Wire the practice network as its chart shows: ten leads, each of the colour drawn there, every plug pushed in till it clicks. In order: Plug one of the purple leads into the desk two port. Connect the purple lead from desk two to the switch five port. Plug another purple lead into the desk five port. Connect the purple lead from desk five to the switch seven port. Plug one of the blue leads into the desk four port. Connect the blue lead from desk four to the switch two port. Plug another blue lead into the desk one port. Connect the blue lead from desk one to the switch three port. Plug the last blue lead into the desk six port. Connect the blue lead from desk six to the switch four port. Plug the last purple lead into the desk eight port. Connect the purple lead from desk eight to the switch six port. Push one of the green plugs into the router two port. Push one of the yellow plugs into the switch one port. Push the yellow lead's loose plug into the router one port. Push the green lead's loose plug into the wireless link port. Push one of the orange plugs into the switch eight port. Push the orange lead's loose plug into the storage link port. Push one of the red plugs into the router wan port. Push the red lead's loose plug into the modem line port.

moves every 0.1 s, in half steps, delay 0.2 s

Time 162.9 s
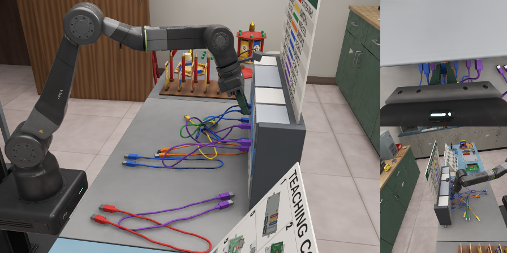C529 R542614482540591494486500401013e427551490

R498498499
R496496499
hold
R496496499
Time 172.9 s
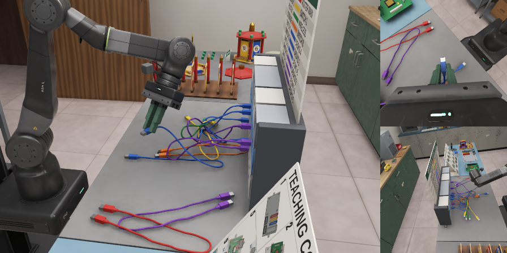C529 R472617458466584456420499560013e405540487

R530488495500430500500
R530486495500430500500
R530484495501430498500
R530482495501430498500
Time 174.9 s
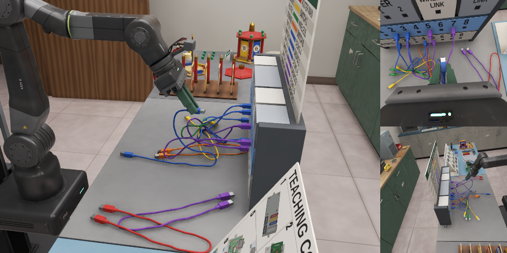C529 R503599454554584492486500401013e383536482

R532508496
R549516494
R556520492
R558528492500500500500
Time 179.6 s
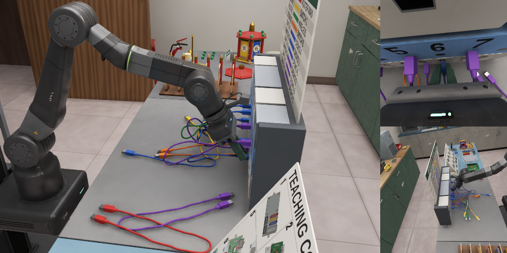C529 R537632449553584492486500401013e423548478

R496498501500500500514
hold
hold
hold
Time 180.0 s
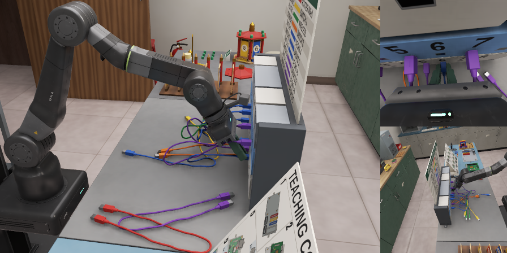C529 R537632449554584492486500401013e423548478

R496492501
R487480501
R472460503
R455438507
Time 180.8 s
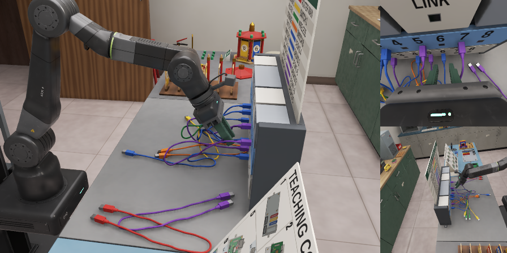C529 R526617451554584492486500401027e411543480

R423468517499446502500
R436488516501436502500
R446504515501432502500
R453510515499432502500
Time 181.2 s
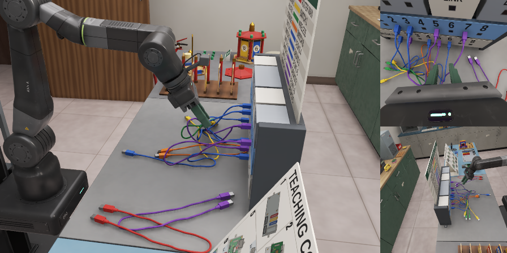C529 R510608455554584507513500401027e394537480

R452512516499432502500
R452514516499432502500
R453514515500432500500
R453514515500432500500
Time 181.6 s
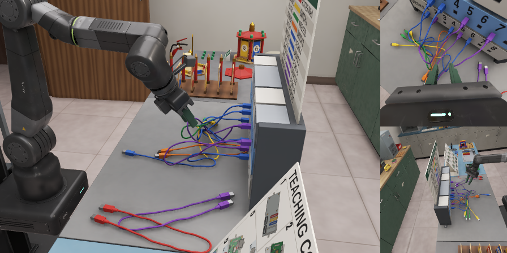C529 R499610458543585531559500419027e392537478

R453512515499430502500
R455512515499430502500
R455512515498432499500
R454510517498432499500
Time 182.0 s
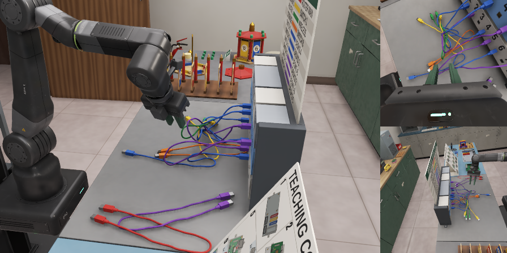C529 R489613461522585548591500459027e396538475

R452508516499432502500
R453510515499432502500
R453512515498432499500
R454510517498432499500
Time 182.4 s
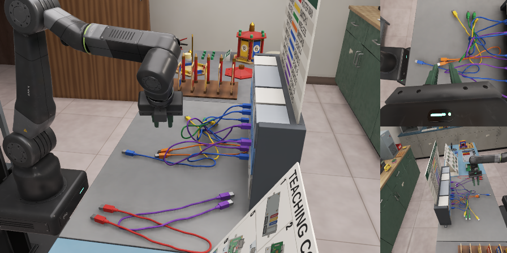C529 R480615464496585552600500508027e401539474

R454512517500432500500
R455518515500434500500
R453524515500434500500
R453530515498432499500
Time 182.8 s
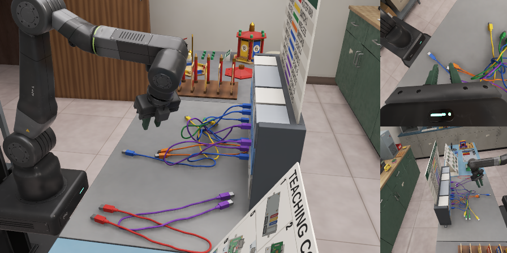C529 R470618467472586543584500555027e404540476

R450540516498434499500
R448556517501442498500
R455562515501454498500
R473554507500474500500
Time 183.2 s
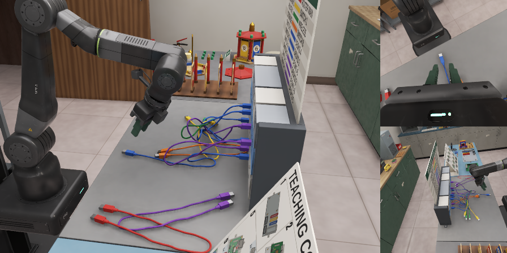C529 R460626471455586524548500588027e404540480

R489538503
hold
R500504500
hold
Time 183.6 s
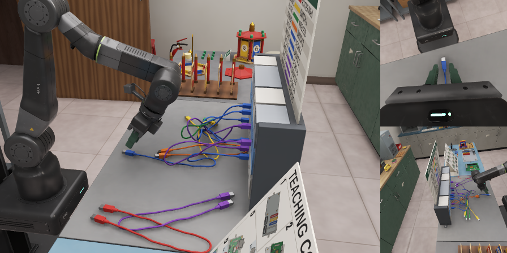C529 R455636472452586517533500594027e405540482

hold
R493510502499500498500
R489522503499498496500
R489530503499498496500
R491534502499498496500
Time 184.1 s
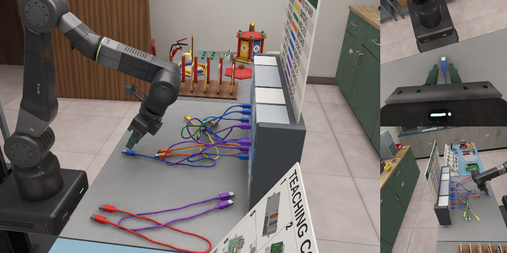C529 R455637472453586517533500594027e405540482

R494528500499498498500
R498518499498500499473
R500508500
hold
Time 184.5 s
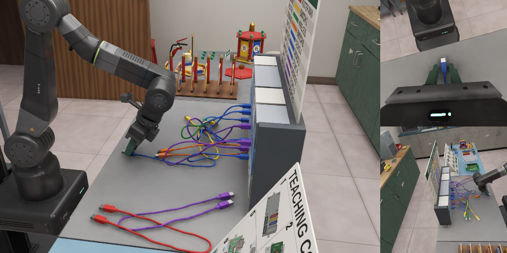C529 R453644473454588515532500595027e405540482

hold
hold
hold
R498496499
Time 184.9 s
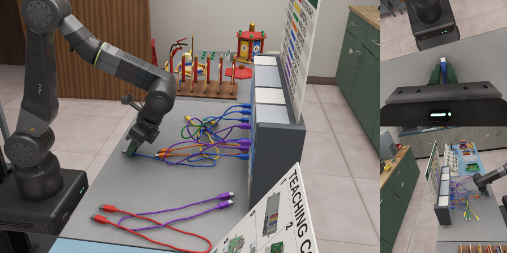C529 R453645473455588515532500595013e406541482

R502482499
R509462498
R522436495500506500500
R536416495500516500500
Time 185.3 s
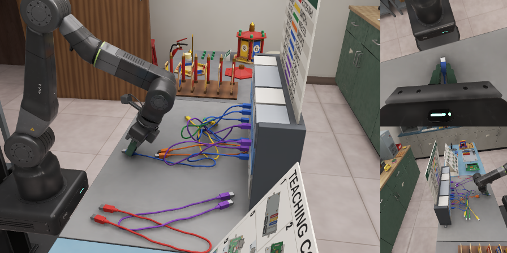C529 R454644473455588515532500595013e405540482

R549412496500536500500
R552420499500556500500
R550438499501566498500
R548454500501570498500
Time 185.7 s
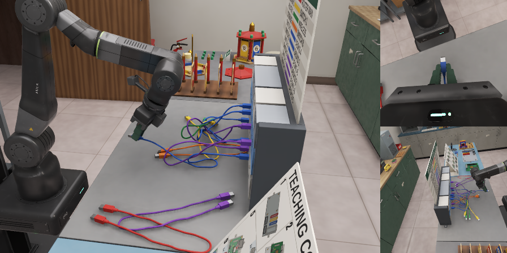C529 R461628472457588521544501590013e403540481

R547468502500570500500
R549480502500570500500
R549488502501570498500
R549488502501570498500
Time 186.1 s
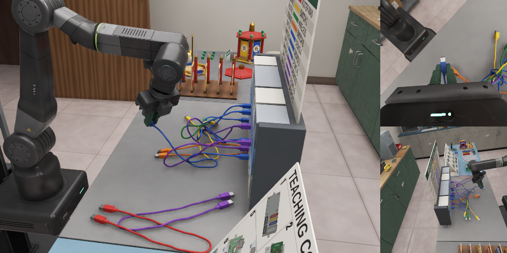C529 R472617472473588538582501557013e403540478

R549488501500568500500
R549488502498568499500
R551488503498570499500
R549486502498570499500
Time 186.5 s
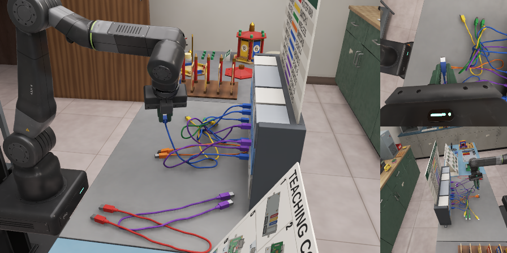C529 R483615472495588547600500509013e401539477

R549486501500570500500
R549486502501570498500
R549486502498570499500
R549486502498568499500
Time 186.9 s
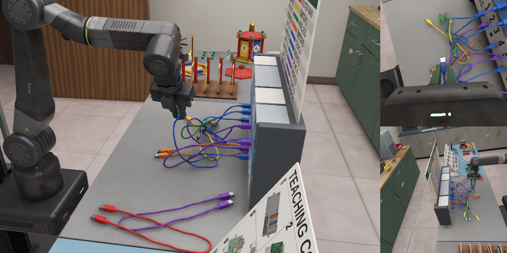C529 R494612472519589542591501459013e397538479

R551486501500568500500
R551486501500570500500
R551488501500570500500
R553488502500570500500
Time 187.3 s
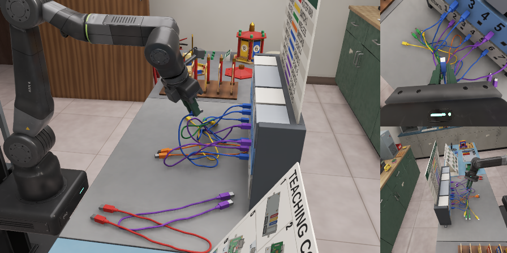C529 R506609473538589525554500416013e396538482

R560488499500570500500
R568494499500566500500
R577512497500550500500
R580528494500532500500
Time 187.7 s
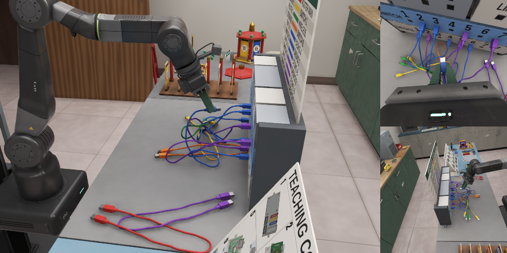C529 R519607473545589503506500400013e404540485

R562532493
R536526495501504498500
R514512495
R502502499
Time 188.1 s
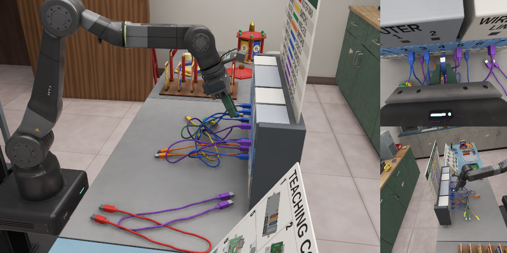C529 R534613472544589494486500401013e417545486

hold
hold
R498500499
R502500499
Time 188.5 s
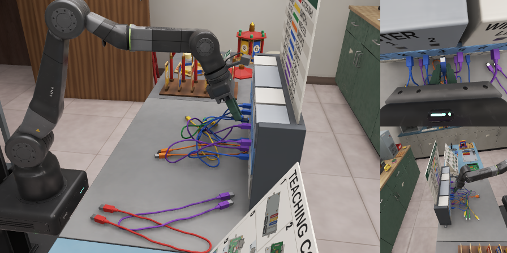C529 R535613472545589494486500401013e418545486

R506500500
R509500498
R511498499
R511498499
R509498498
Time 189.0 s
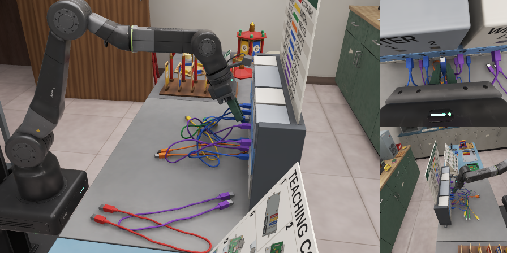C529 R536614472545589494486500401013e419546486

R511498499
R513500499
R513500499
R511500499
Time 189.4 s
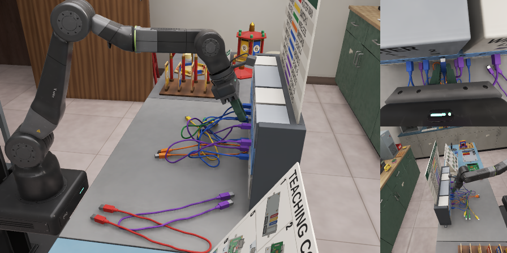C529 R538614471544589494486500401013e422547486

R513500497
R515500498
R515500498
R515500498
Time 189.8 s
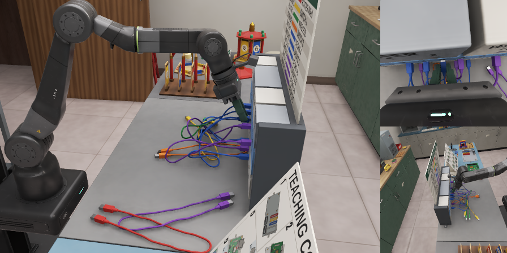C529 R539614471543590494486500401013e424548486

hold
R515502498
R519502499
R521502497
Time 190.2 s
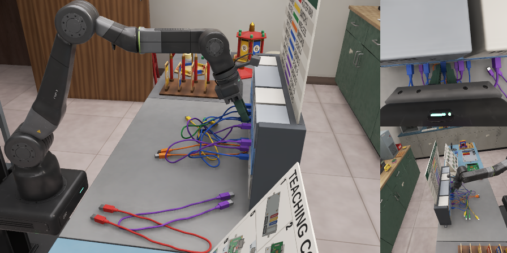C529 R540614471543590494486500401013e425549486

hold
R517502498
R511502499
R506500500
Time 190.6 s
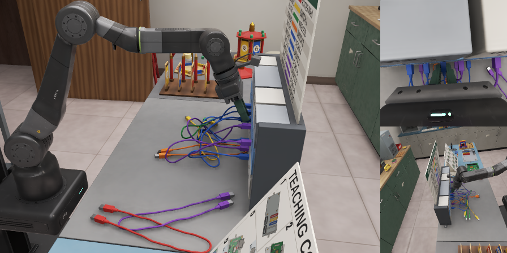C529 R540614471543590494486500401013e425549486

R502500501
R498500499
hold
R498498499
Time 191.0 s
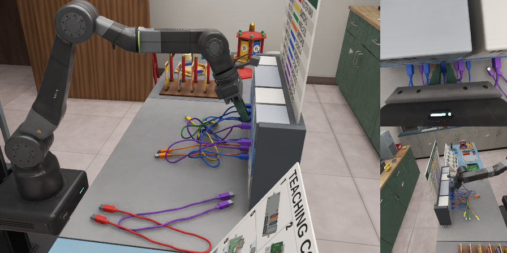C529 R540614471544590494486500401013e424548486

hold
hold
R498498501500500500510
hold
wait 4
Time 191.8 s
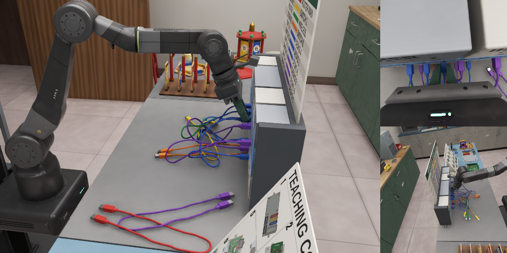C529 R540614471545589494486500401013e423548486

R494492498
R485478500
R471464492
R452452477499496498500
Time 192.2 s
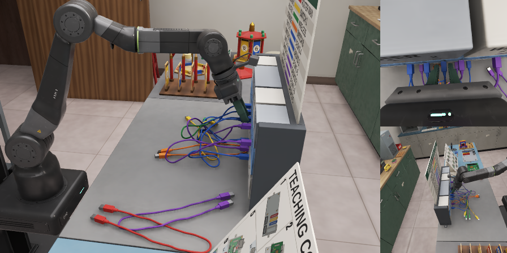C529 R540613471545589494486500401023e422547486

R442454452499490496500
R438466428500482494500
R442482413500478492500
R444492405501476490500
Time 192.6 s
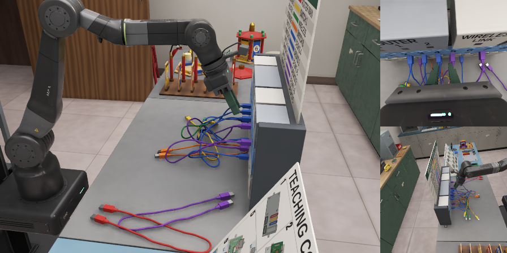C529 R530604464547588496491500400023e410542482

R447496403501474490500
R449498402501474490500
R449500404501474490500
R449502404501474490500
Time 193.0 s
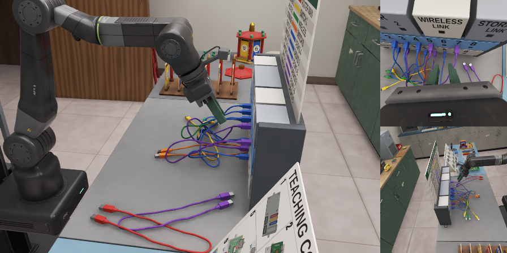C529 R520602447553585504507501400023e403540477

R452510409500476492500
R459524419500480494500
R470534440502486494500
R483538471
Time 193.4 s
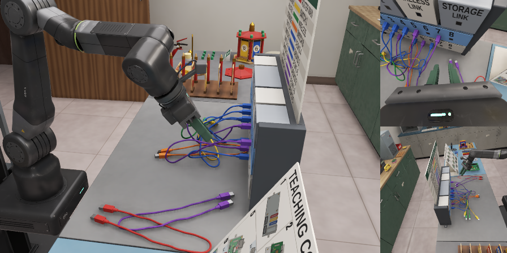C529 R508604424557580516528500404023e401540468

R492532492500498500500
hold
hold
R499498502
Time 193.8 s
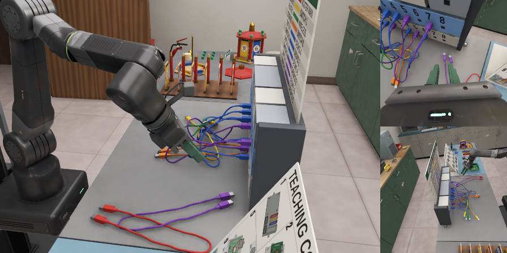C529 R505611418558579520532500405023e402541465

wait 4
R499498504
hold
hold
hold
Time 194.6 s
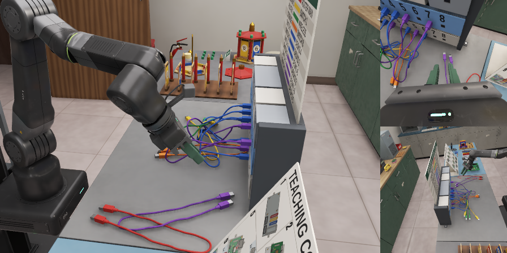C529 R505611418558579520532500405023e402541465

R507508504
R517518506
R530532512
R538544514
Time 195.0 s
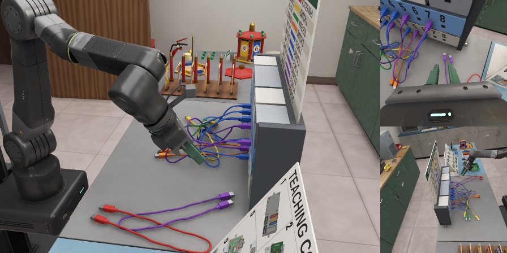C529 R506613419558579520532500405023e403541465

R540552515
R537556516
R533560515
R532562512
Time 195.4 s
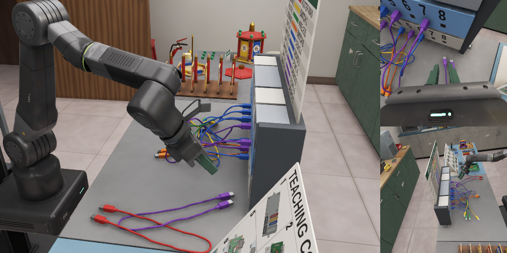C529 R516624422558579520532500405023e411545463

R524564510
R516564508
R511552507
R505540503
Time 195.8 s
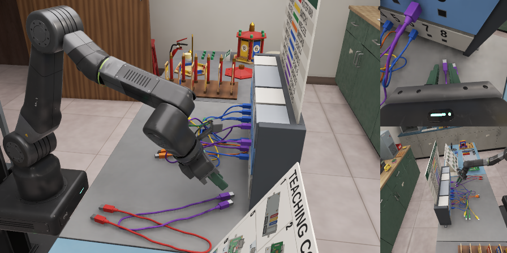C529 R521636424558579520532500405023e418548461

R499526502
R498516501501500498477
hold
hold
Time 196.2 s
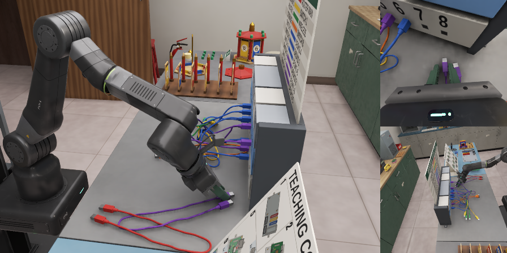C529 R522645424558579520532500405023e422551459

R500500500
hold
hold
R498496501
R496486501
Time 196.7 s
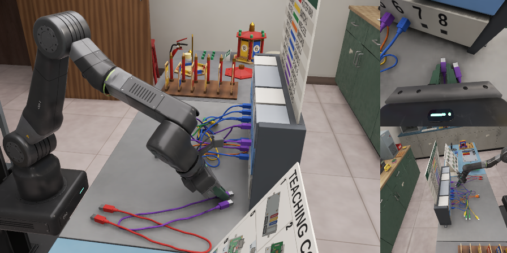C529 R522645424558579520532500405013e422551459

R494470500500504500500
R495454505500520500500
R501448513500538500500
R506452518498550499500
R511460520498550499500
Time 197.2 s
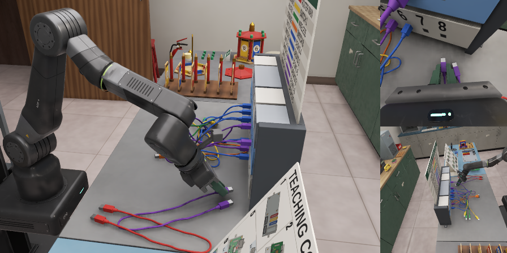C529 R522638424560579514523501403013e417547464

R518468517500540500500
R524480512500528500500
R525494507501516498500
R522508504
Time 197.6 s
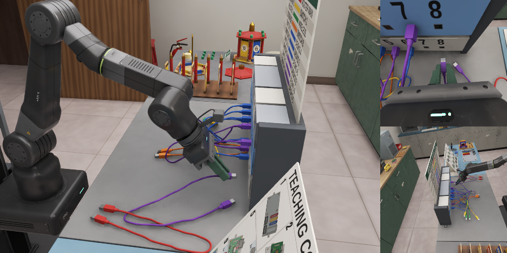C529 R524631428561579496493500400013e414545470

R513508499
hold
hold
hold
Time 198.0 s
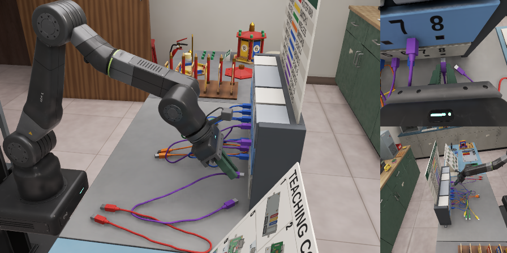C529 R529632428561579492486500401013e418546471

hold
hold
hold
hold
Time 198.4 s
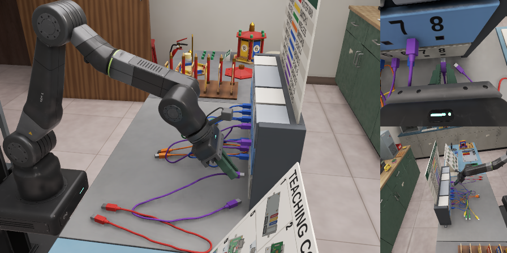C529 R529632428561579492486500401013e417546471

hold
hold
hold
hold
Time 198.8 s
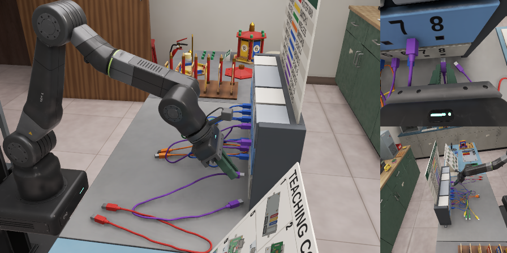C529 R529632428561579492486500401013e418546471

R502498501499500502500
R506500500
R511500499
R511500499
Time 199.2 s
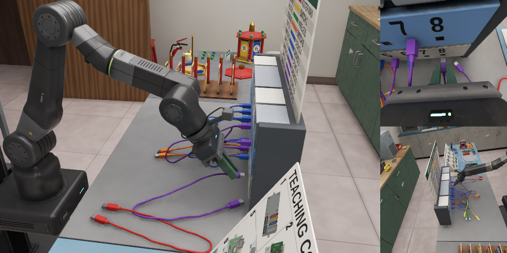C529 R530632428560579492486500401013e418546471

R510498501
R510498501
R509498498
R511498499
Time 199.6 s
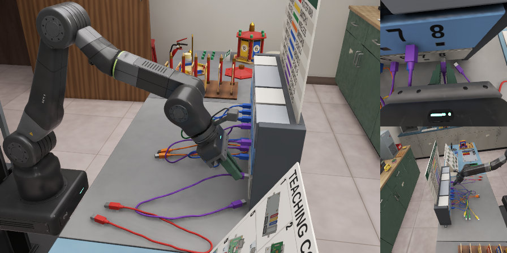C529 R532632428560579492486500401013e420547470

R513498499
R513500499
R513500499
R515500500
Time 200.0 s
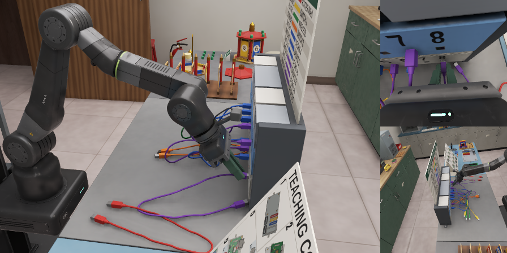C529 R533632428560580492486500401013e421548470

R515500498
R517500498
R515500498
R515502500
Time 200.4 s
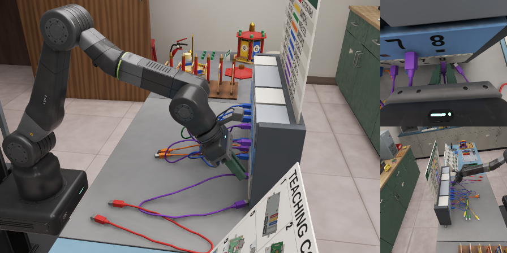C529 R534632427559580492486500401013e423549470

R517502498
R519502499
R521502497
R519502499
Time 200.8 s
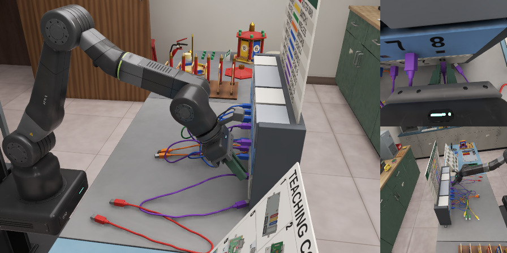C529 R534632427559580492486500401013e423549470

R515502500
R508500500
R504500501
R499500502
R498500501
